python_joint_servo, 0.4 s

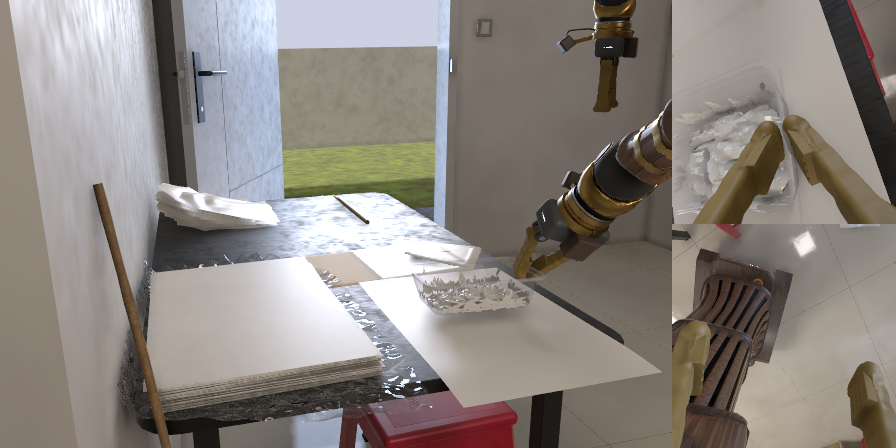R joints 124 46 68 133 109 77 -100, 327 -169 262, 0 0 -100, 0 -100 0, 100. L joints 64 83 73 136 -166 -38 36, 358 278 56, 58 -27 -77, -70 -65 -30, 1. Torso joints 365. Camera 176 1110 345, 50 -83 -26, -86 -51 -2
right.servo_j([2.171, 0.805, 1.186, 2.315, 1.904, 1.352, -1.746])
right.gripper.move(0.100)
left.servo_j([1.121, 1.440, 1.270, 2.378, -2.905, -0.667, 0.633])
left.gripper.move(0.001)
torso.move(0.365)

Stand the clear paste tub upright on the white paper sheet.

right.servo_j([2.169, 0.803, 1.185, 2.313, 1.903, 1.352, -1.747])
left.servo_j([0.696, 1.433, 1.671, 2.346, -2.947, -0.642, 0.600])
left.gripper.move(0.000)
